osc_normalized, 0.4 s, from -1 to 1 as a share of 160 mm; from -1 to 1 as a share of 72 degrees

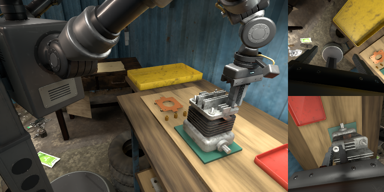R 358 -642 1027, 0 0 -100, -85 52 0, 18. L 551 47 1102, 0 0 -100, 0 -100 0, 110. Camera -173 -690 1297, 70 53 -48, 61 -79 0

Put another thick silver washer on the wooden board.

[0.068, 0.090, 0.142, 0.000, 0.000, 0.000, 0.99, 0.000, 0.000, 0.000, 0.000, 0.000, 0.000, -1.00]
